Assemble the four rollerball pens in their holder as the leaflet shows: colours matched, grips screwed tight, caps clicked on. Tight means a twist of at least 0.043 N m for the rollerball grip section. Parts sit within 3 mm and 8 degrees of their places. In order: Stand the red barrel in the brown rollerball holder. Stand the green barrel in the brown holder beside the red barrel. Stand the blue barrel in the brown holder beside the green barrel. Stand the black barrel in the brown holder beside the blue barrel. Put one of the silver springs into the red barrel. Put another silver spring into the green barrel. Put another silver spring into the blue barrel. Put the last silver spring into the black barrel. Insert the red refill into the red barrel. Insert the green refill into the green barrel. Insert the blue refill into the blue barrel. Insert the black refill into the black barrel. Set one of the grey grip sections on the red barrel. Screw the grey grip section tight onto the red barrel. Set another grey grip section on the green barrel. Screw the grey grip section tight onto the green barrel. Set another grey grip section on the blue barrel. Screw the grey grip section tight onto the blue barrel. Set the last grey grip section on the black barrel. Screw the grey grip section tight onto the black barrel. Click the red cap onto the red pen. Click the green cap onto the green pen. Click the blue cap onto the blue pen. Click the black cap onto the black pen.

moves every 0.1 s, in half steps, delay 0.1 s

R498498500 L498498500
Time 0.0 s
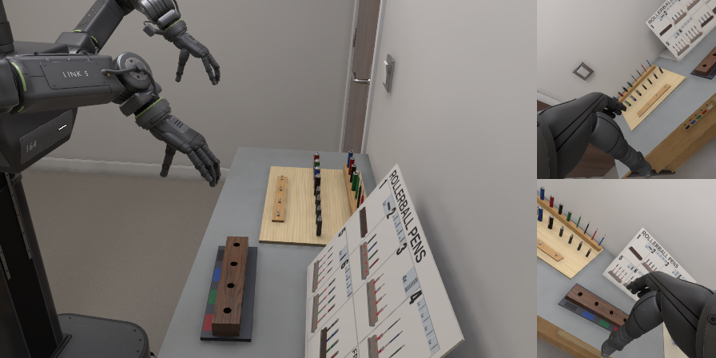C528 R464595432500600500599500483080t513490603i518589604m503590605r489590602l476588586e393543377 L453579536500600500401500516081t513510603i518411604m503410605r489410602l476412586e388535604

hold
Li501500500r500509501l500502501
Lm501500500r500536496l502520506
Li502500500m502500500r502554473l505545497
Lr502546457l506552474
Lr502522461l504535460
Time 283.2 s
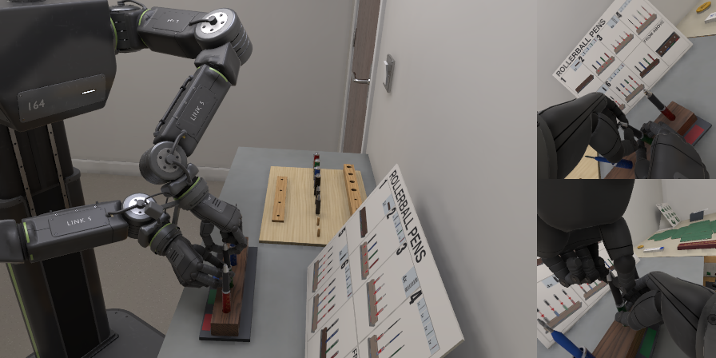C528 R481638414583553517520500402008t513529605i520549605m505549605r492536547l482535543e374607396 L481626414508600501402508519001t515470589i515450592m505462558r492467552l482466547e476542477

Ll500500501
Lt499489494
Lt499488494m500500501
Li502514493
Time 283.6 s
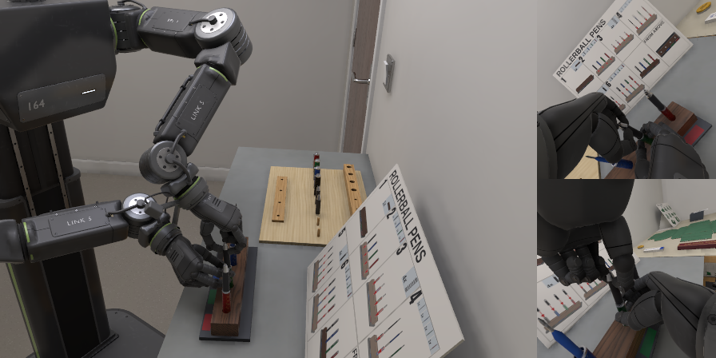C528 R481638414583553517520500402008t513529605i521549605m505549605r492536547l482535543e374607396 L481626414508600501402508519001t514470590i515450593m505463558r492467553l482467548e476542477

Lt500487494
Lr500500501
hold
Lt498499500i502502499
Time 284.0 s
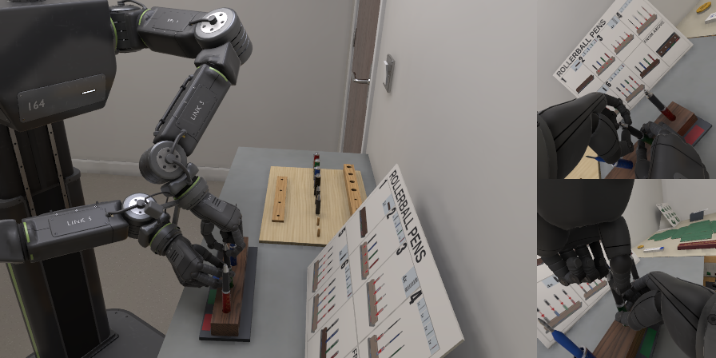C528 R481638414583553517520500402008t513529605i521549605m505549605r492536547l482535543e374607396 L481626414508600501402508519000t509468590i521452593m505463559r492467554l482467548e476542477

Lt496501500i503500499
Lt495503500i503498499
Lt498504500i502497500
Lt503504500i498496500
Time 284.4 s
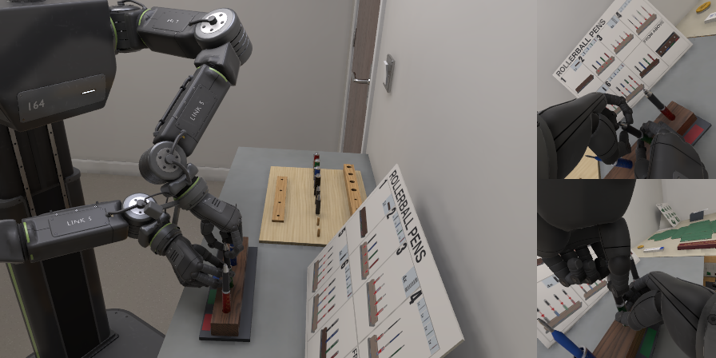C528 R481638414583553517520500402007t513529605i521549605m505549605r492536547l482535543e374607396 L481627414508600501402508519000t505470590i524452592m505463559r492467554l482466548e476543477

Lt508504500i493496500
Lt510503500i491496500
Lt507501500i493500500
Lt504495498i498507498
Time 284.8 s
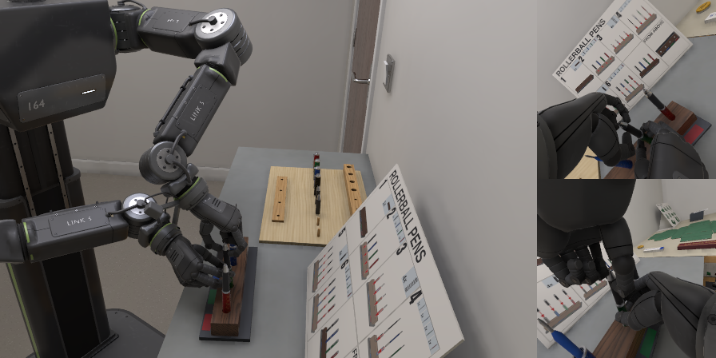C528 R481638414583553517520500402007t513529605i521549605m505549605r492536547l482535543e374607396 L481626414508600501402508519006t513474590i517447592m505463559r492467554l482466548e476543477

Lt501488496i501513496
Lt501486495i502514494
Lt498489496i502513494
hold
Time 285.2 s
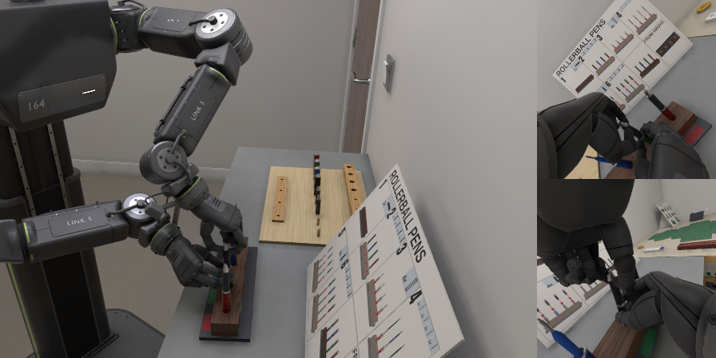C528 R481638414583553517520500402007t513529605i521549605m505549605r492536547l482535543e374607396 L481626414508600501402508519001t515470589i515450592m505463559r492467554l482466548e476542477

Lt499489495
Lt500489494i500513492
Lt502488494i499513492
hold
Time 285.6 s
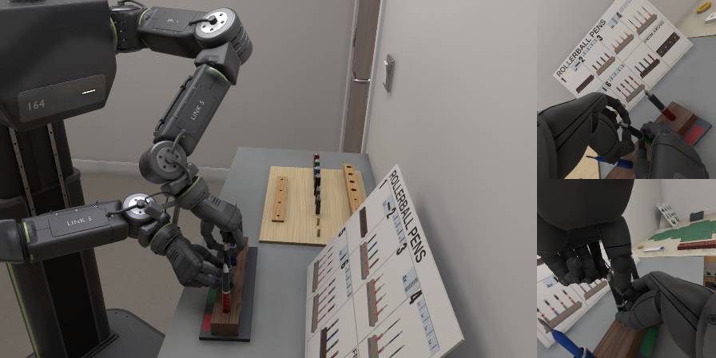C528 R481638414583553517520500402008t513529605i521549605m505549605r492536547l482535543e374607396 L481626414508600501402508519000t511469590i517451593m505463559r492467554l482466548e476542477

Lt503487494i500514493
hold
hold
Lt496500500i504502499
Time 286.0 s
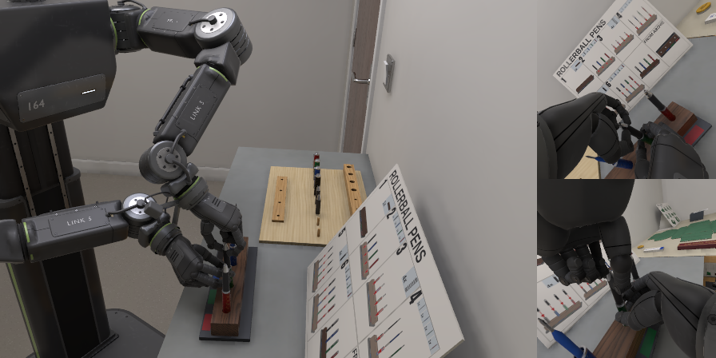C528 R481638414583553517520500402008t513529605i521549605m505549605r492536547l482535543e374607396 L481626414508600501402508519000t510469590i520452593m505463559r492467554l482466548e476542477

Lt494502500i504499499
Lt496503500i504498499
Lt501505500i500496500
Lt506505500i495496500
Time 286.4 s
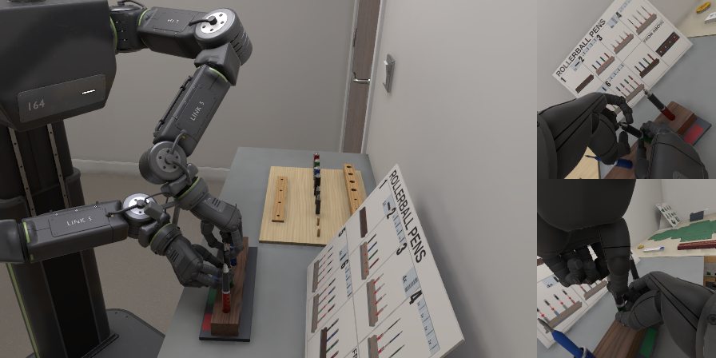C528 R481638414583553517520500402007t513529605i521549605m505549605r492536547l482535543e374607396 L481627414508600501402508519001t505470590i524451592m505463559r492467554l482466548e476543477

Lt509504500i491496500
Lt508502500i492498500
Lt505497499i496504499
Rt501517494i497491497 Lt503490497i500511496
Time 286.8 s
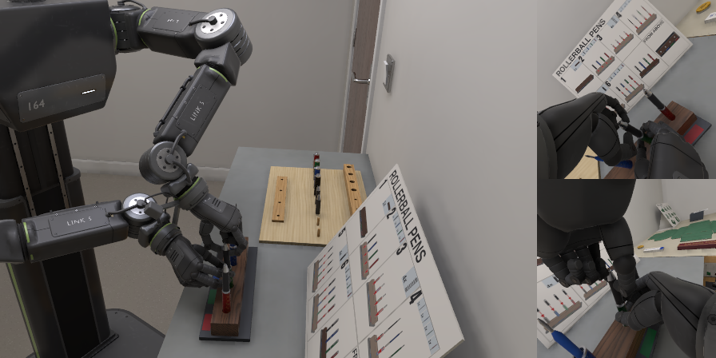C528 R481638414583553517520500402008t513529605i521549605m505549605r492536547l482535543e374607396 L481626414508600501402508519007t514474590i515447592m505463559r492467554l482466548e476543477

Lt501486495i502515494
Lt499489496i503513494
Lt499489495
Lt499489495i503513493
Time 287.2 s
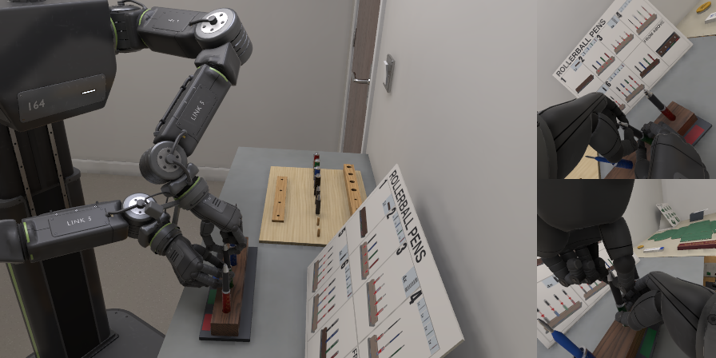C528 R481638414583553517520500402008t513529605i519549605m505549605r492536547l482535543e374607396 L481626414508600501402508519001t515470590i515451593m505463559r492467554l482466548e476542477

hold
Lt500488494
Li502514493
Lt500487494
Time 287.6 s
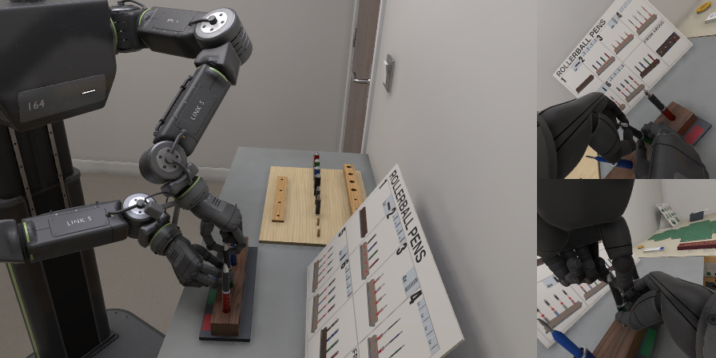C528 R481638414583553517520500402008t513529605i519549605m505549605r492536547l482535543e374607396 L481626414508600501402508519000t513469590i515450593m505463559r492467554l482466548e476542477

hold
Li497514492
Lt497500500i501502499
Lt496502500i503499499
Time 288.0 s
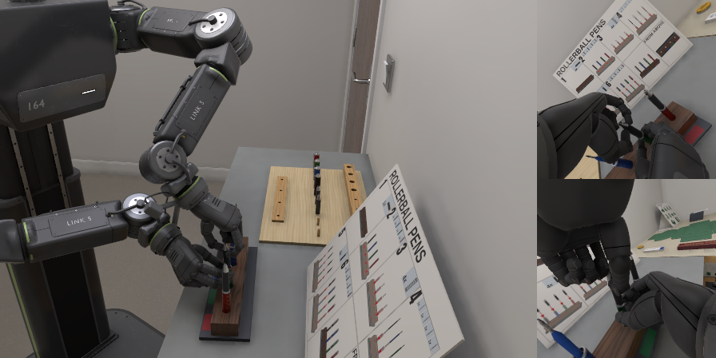C528 R481638414583553517520500402008t513529605i519549605m505549605r492536547l482535543e374607396 L481626414508600501402508519000t509468590i521453593m505463559r492467554l482466548e476542477

Lt496503500i503498499
Rt500517494i499491496m500492497 Lt499504500i501497499
Lt504504500i497496500
Lt509504500i493496500
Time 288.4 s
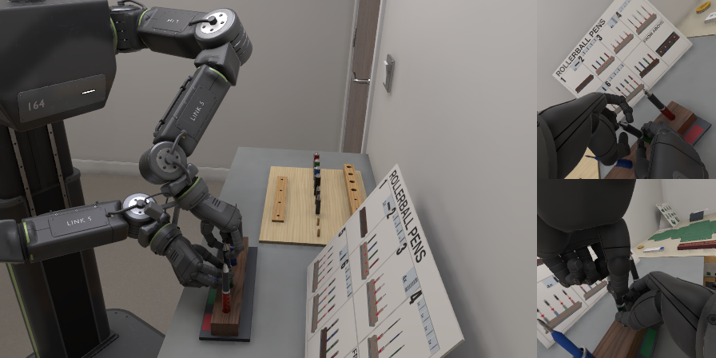C528 R481638414583553517520500402008t513529605i519549605m505549605r492536547l482535543e374607396 L481627414508600501402508519002t506471590i524451592m505463559r492467554l482466548e476543477

Lt509503500i491497500
Lt506500499i494501499
Lt503493498i498508498
Lt502487496i502513495
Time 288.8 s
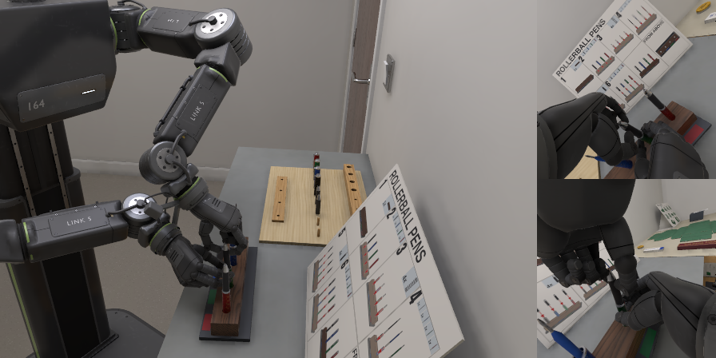C528 R481638414583553517520500402008t513529605i519549605m506549605r492536547l482535543e374607396 L481626414508600501402508519006t515474589i515448592m505463559r492467554l482466548e476543477

Lt499487496i503514494
hold
Li502513493
Lt500489494i503514492
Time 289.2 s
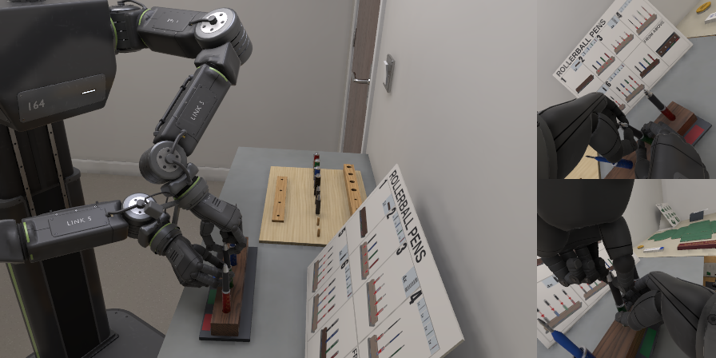C528 R481638414583553517520500402008t513528605i519549605m506549605r492536547l482535543e374607396 L481626414508600501402508519001t514470590i515450593m505463559r492467554l482466548e476542477

Lt500489494
Lt500488494i500514492
Li501514493
Lt501487494
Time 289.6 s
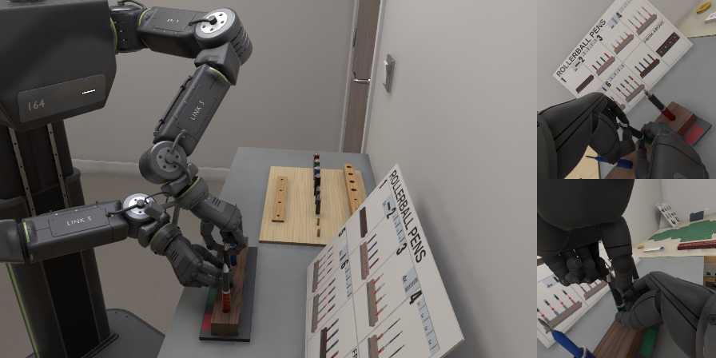C528 R481638414583553517520500402008t513528605i519549605m506549605r492536547l482535543e374607396 L481626414508600501402508519000t511469590i519451593m505463559r492467554l482466548e476542477

Li496513493
Lt498499500i500502499
Lt498502500i502499499
Lt497504501i502496500
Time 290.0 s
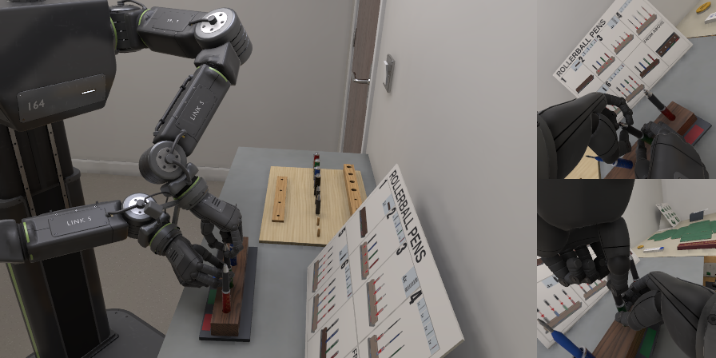C528 R481638414583553517520500402008t513528605i519549605m506549605r492536547l482535543e374607396 L481626414508600501402508519000t507467589i522454592m505463559r492467554l482466548e476542477

Lt498504500
Lt502504500i498496500
Lt507504500i494496500
Lt510503500i491496500
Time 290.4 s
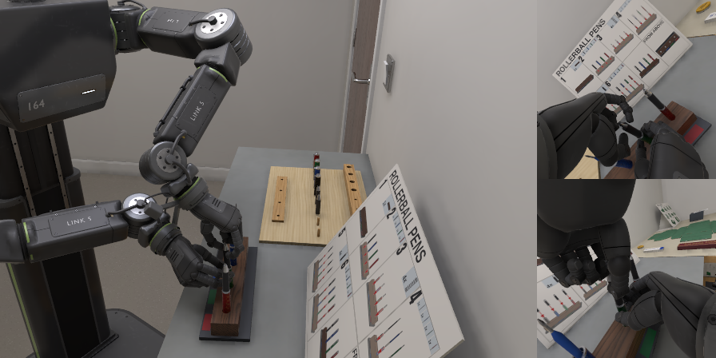C528 R481638414583553517520500402008t513528605i519549605m506549605r492536547l482535543e374607396 L481627414508600501402508519003t506472590i523450592m505463559r492467554l482466548e476543477

Lt508501500i493499500
Lt505496498i497505498
Lt502489496i501512496
Lt501486495i502515494
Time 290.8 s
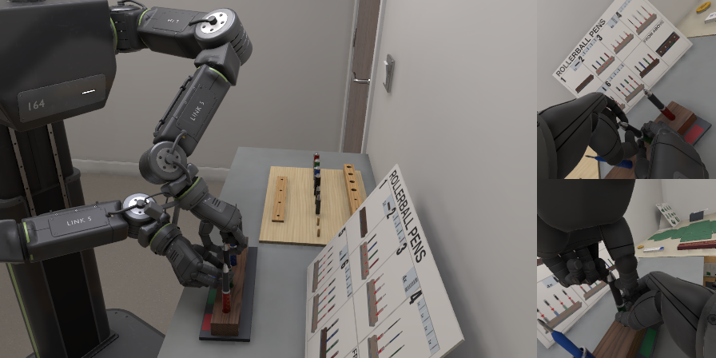C528 R481638414583553517520500402008t513528605i519549605m506549605r492536547l482535543e374607396 L481626414508600501402508519003t516472589i515449592m505463559r492467554l482466548e476543477

Lt498489496
hold
hold
Lt502489495
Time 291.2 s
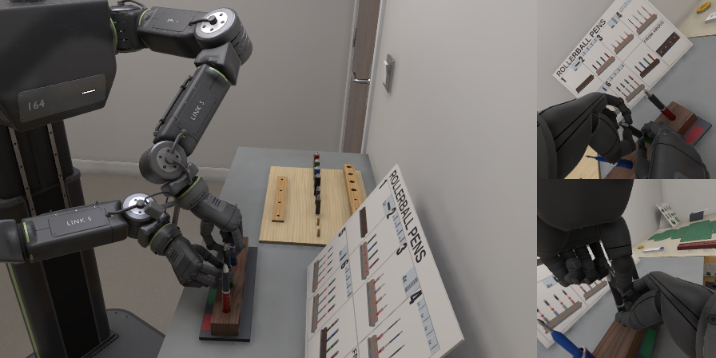C528 R481638414583553517520500402008t513528605i519549605m506549605r492536547l482535543e374607396 L481626414508600501402508519000t511469589i522453592m505463559r492467554l482466548e476542477

hold
Lt503489495i495511493
hold
Rt499517494i499492497 Lt504489495i495512492
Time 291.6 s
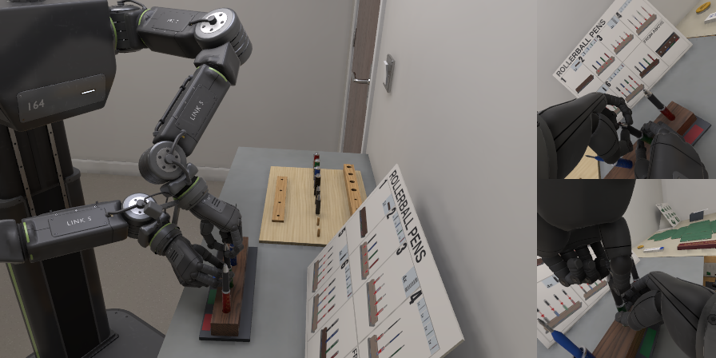C528 R481638414583553517520500402008t513528605i519549605m506549605r492536547l482535543e374607396 L481626414508600501402508519000t509468589i521453593m505463559r492467554l482466548e476542477

Lt504488495
Lt498501500i502501499
Lt496503500i504498499
Lt496504500
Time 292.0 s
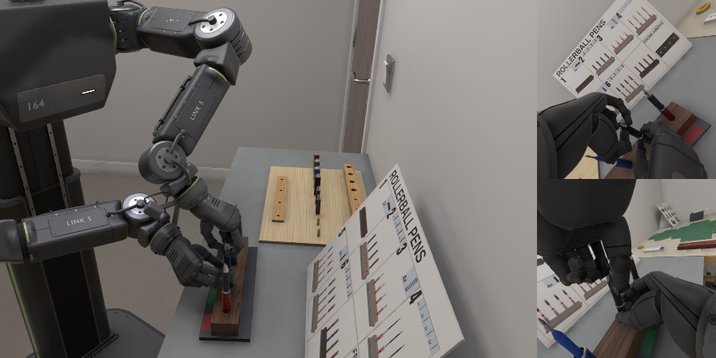C528 R481638414583553517520500402008t512528605i520549605m506549605r492536547l482535543e374607396 L481626414508600501402508519000t508468589i522454593m505462559r492467554l482466548e476543477

Lt499504500i500496500
Lt505504500i496495500
Lt509504500i492496500
Lt509503500i492497500
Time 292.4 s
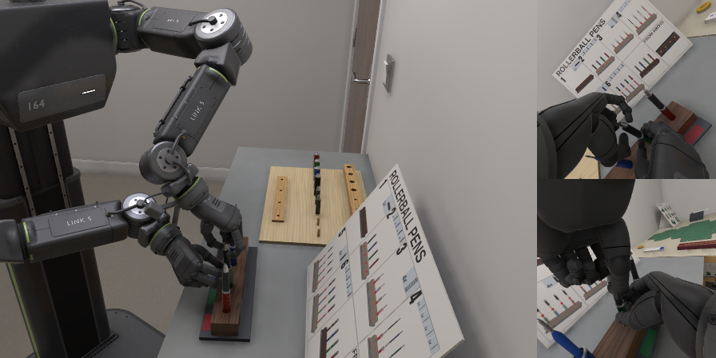C528 R481638414583553517520500402008t512528605i520549605m506549605r492536547l482535543e374607396 L481626414508600501402508519004t508472589i522449592m505462559r492467554l482466548e476543477

Lt506499499i495503499
Lt503492498i499509497
Lt502486496i502514495
Lt499488496i503514494
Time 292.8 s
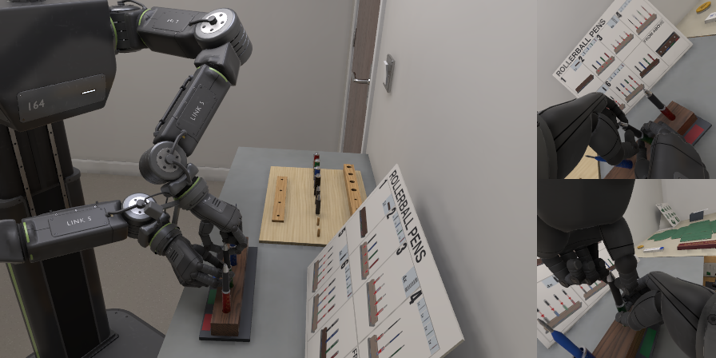C528 R481638414583553517520500402008t512528605i520549605m506549605r492536547l482535543e374607396 L481626414508600501402508519002t516471588i515450591m505463559r492467554l482466548e476542477

hold
Lt498489495
hold
Lt500489494
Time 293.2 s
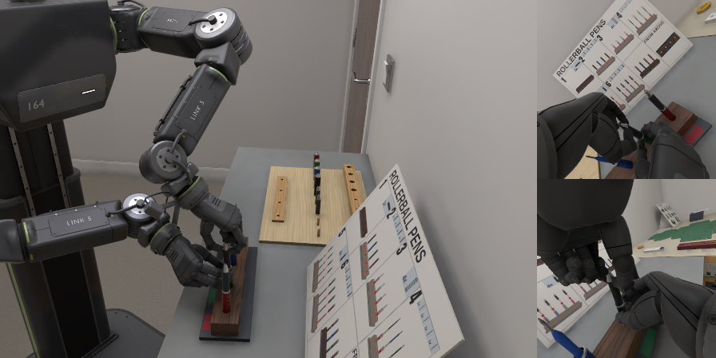C528 R481638414583553517520500402008t512528605i520549605m506549605r492536547l482535543e374607396 L481626414508600501402508519001t514470590i515450593m505463559r492467554l482466548e476542477

Lt500488494i502514492
Li502514493
hold
Rt501517494m499491496 Lt502488494
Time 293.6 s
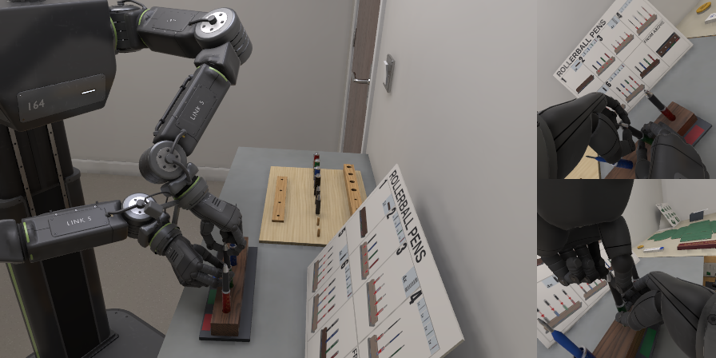C528 R481638414583553517520500402008t512528605i520549605m506549605r492536547l482535543e374607396 L481626414508600501402508519000t511469590i520452593m505463559r492467554l482466548e476542477

Lt499500500i500501499
Lt498503500i501498499
Lt497504500i502497499
Lt499504500i501496500
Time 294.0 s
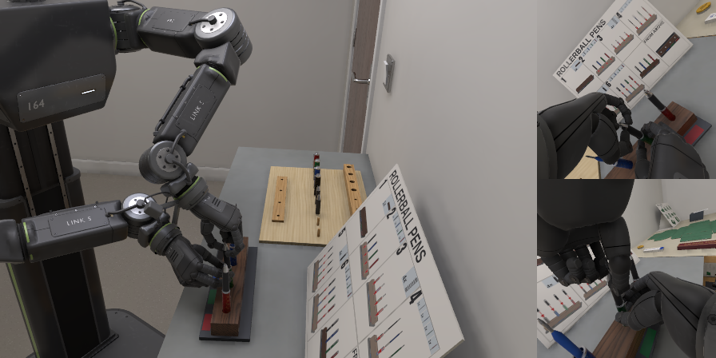C528 R481638414583553517520500402008t512528605i520549605m505549605r492536547l482535543e374607396 L481626414508600501402508519000t508470590i522452592m505463559r492467554l482466548e476543477

Lt503503500i498496500
Lt507503500i494497500
Lt508502500i493498500
Lt506500500i495501500
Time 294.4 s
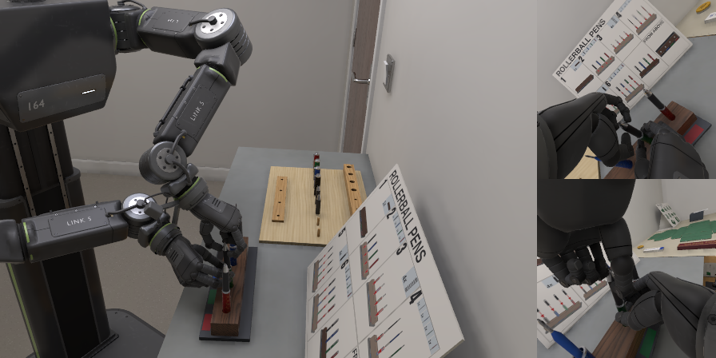C528 R481638414583553517520500402008t512528605i520549605m505549605r492536547l482535543e374607396 L481626414508600501402508519007t513474590i517447592m505463559r492467554l482466548e476543477

Lt503494498i499507498
Lt501488496i501513495
Lt501486495i502514494
Lt498489496i502513494
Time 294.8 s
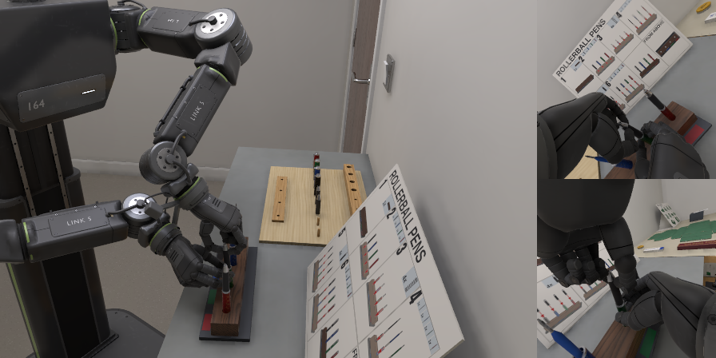C528 R481638414583553517520500402008t512528605i520549605m505549605r492536547l482535543e374607396 L481626414508600501402508519001t515470589i515450592m505463559r492467554l482466548e476542477

hold
hold
hold
hold
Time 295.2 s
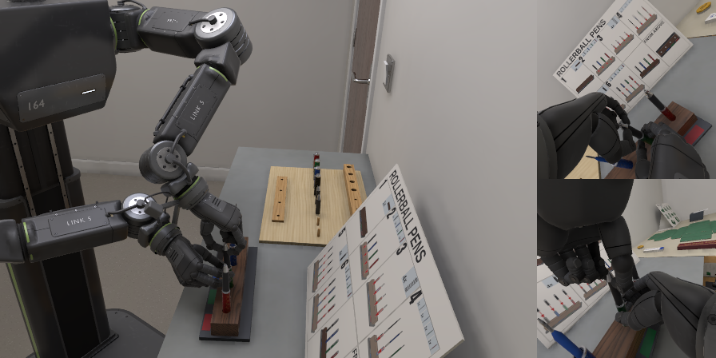C528 R481638414583553517520500402008t512528605i520549605m505549605r492536547l482535543e374607396 L481626414508600501402508519000t512469590i517451593m505463559r492467554l482466548e476542477

hold
hold
hold
hold
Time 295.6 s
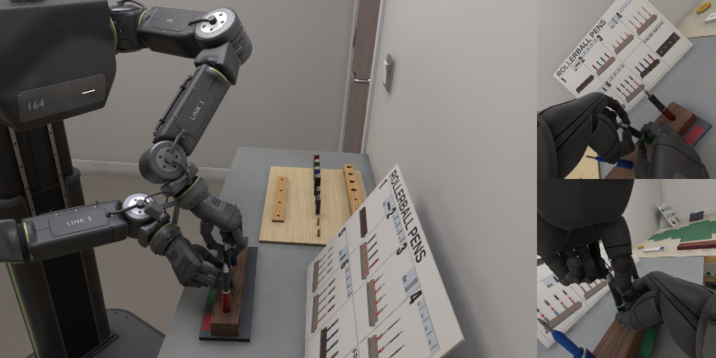C528 R481638414583553517520500402008t512528605i520549605m505549605r492536547l482535543e374607396 L481626414508600501402508519000t512469590i517451593m505463559r492467554l482466548e476542477

Lt504493496i500509495
Lt503500499i499502498
Lt502505500i498496499
hold
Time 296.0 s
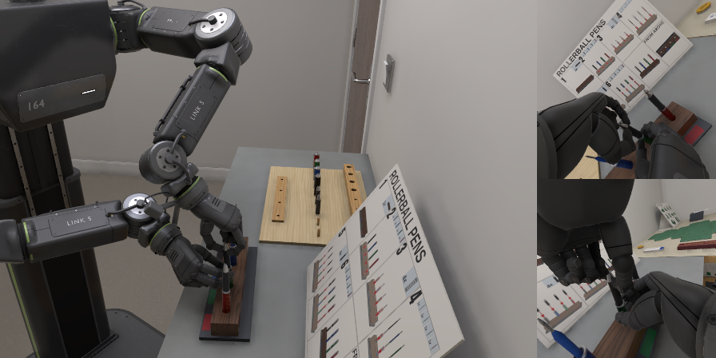C528 R481638414583553517520500402008t512528605i520549605m505549605r492536547l482535543e374607396 L481626414508600501402508519002t514471589i517450592m505463559r492467554l482466548e476542477

Lt501504500
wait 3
Lt500500501m500501502
Lt500501501i499499500m500501504r500500501l500500501
hold
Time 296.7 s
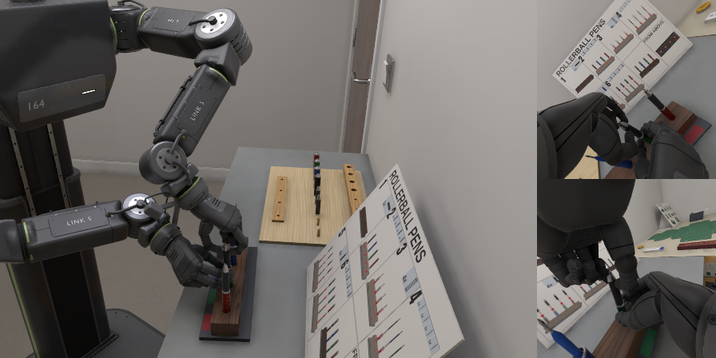C528 R481638414583553517520500402008t512528605i520549605m505549605r492536547l482535543e374607396 L481626414508600501402508519007t515475590i515447592m505463560r492467554l482466548e476543477

L498500502502488500500i499498500m500500502l500500501
L498502502504462500500r500499501l500501502e472504463
L498502502504436498500t500501500e451500440
L498500500502422496500e434488429
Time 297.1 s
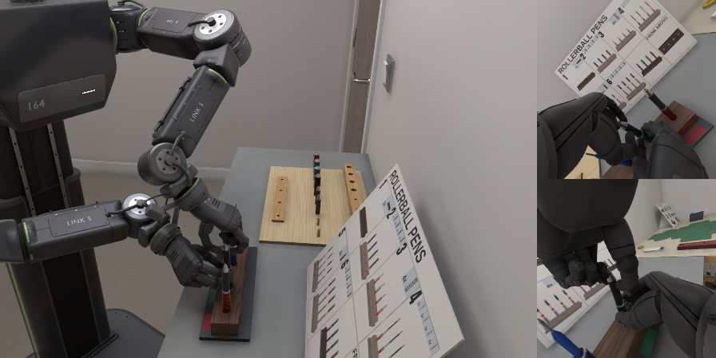C528 R481638414583553517520500402008t512528605i520549605m505549605r492536547l482535543e374607396 L481627414507600504400507506008t515475590i514445592m505464563r492466555l482467550e472543473

L496496498498430496500t500499500i500501500e437488435
L496494500498456496500t500499500
Lt500495500i501505500
Lt500496500i501505500
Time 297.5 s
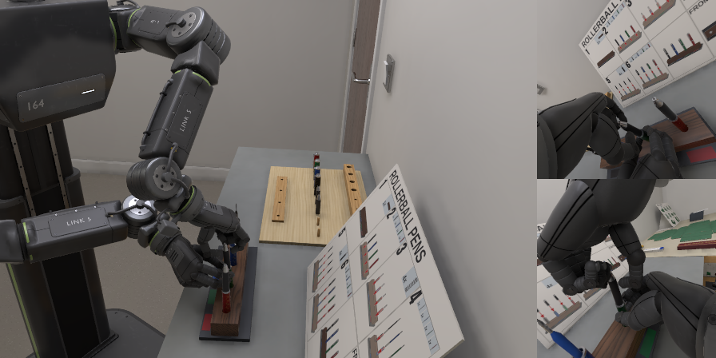C528 R481638414583553517520501402008t512528605i520549605m505549605r492536547l482535543e374607396 L481627414508600506405509470008t515475590i515445592m505464563r492466555l482468550e464541465

R498498502 Li501505500
Li500505500
L498500500i500501499
Lt500501499i500503498
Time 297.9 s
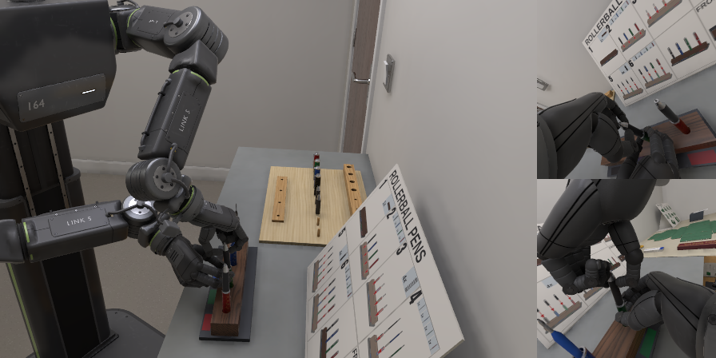C528 R481638414583553517520500402008t512528605i520549605m505549605r492536547l482535543e374607396 L481627414508600506405509469002t515472590i515450593m505464563r492466555l482468550e464541465

Lt501494496i502510494m500500498r500500498l501499498
Lt502487492i503516490m500500497
Lt502485491i504516489r500500497
Lt502484492i504517489m500500497l500500498
Lm500500497r500500498l500500498
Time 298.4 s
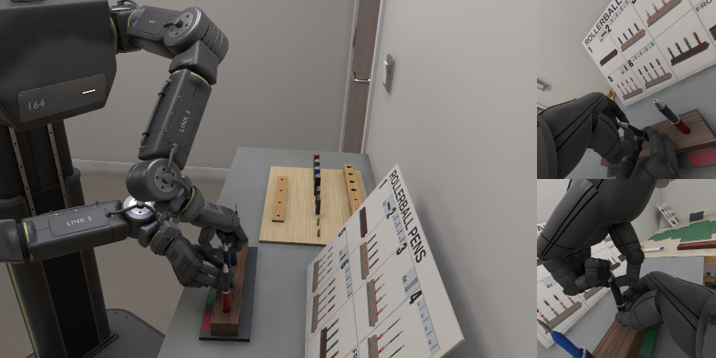C528 R481638414583553517520500402008t512528605i520549605m505549605r492536547l482535543e374607396 L481627414508600506405509469001t515471589i515451591m505463560r492466553l483467549e464541465

Lr500500498
Li504518488m500500497r500500498l500500498
hold
L498500502500508500500t502485491m500500497r500500498l500500498
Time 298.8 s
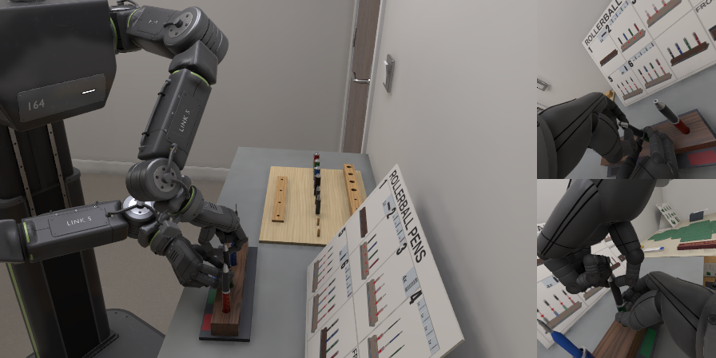C528 R481638414583553517520500402008t512528605i520549605m505549605r492536547l482535543e374607396 L481627414508600506405509469000t515470590i515451592m505463556r492466551l482467546e464541465

L498500502502526502500e519500519
L498500502502544504500m500500498r500500498l500499498e534506530
L498500502504554504500e542508542
L498500502504556504500
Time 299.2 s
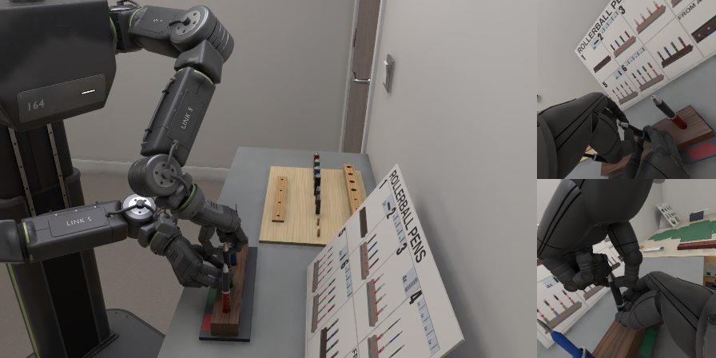C528 R481638414583553517520500402008t512528605i520549605m505549605r492536547l482535543e374607396 L481627414508600506401508490000t515470590i515451592m505463554r492466549l482466544e469541469

L498500502504558504500m500499499r499499499l500499499e536498542
L498500502502558504500
L498500500502558504500
L498500500504556504500e530502540
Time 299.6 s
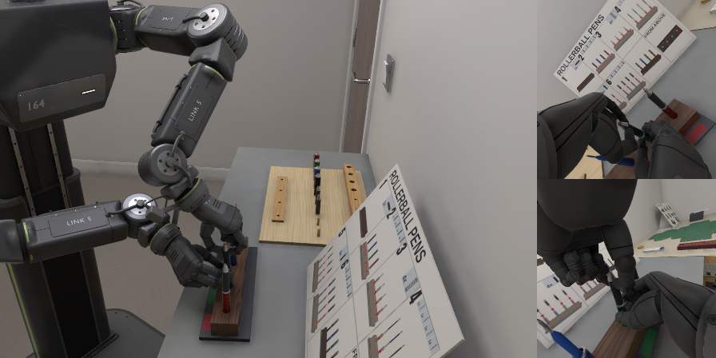C528 R481638414583553517520500402008t512528605i520549605m505549605r492536547l482535543e374607396 L481627414508600506403506525001t516470590i515451592m505462553r491465548l482465543e475539476

L498500500504556504500r500499499e537516552
L498500500504558506500e541528562
L498500500504558506500e537530560
L496500500504558504500
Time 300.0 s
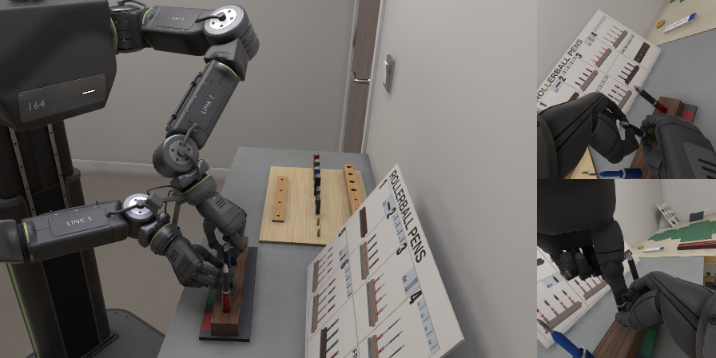C528 R481638414583553517520500402008t512529605i520549605m505549605r492536547l482535543e373607396 L482627414507600506417502556001t517470590i515452592m505462553r491464547l482465543e481543485

L496500500502558504500
L496500498502558504500
L496500498502558504500
L496498502500486498500e495502490
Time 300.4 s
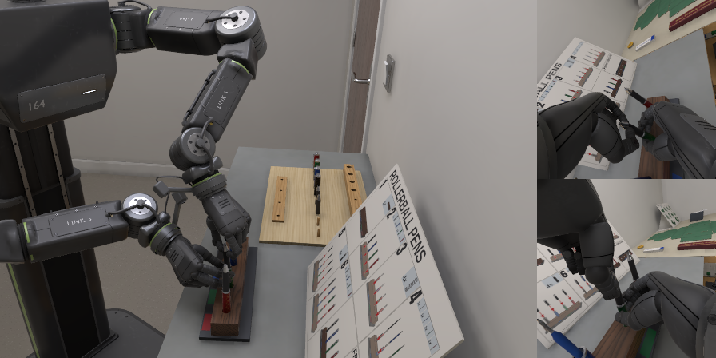C528 R481638414583553517520500402008t512529605i520549605m505549605r492536547l482535543e373607396 L482627414507600506441499581001t518470590i515451592m505462553r491464547l482465543e484542492

L496498502
hold
hold
R498498500
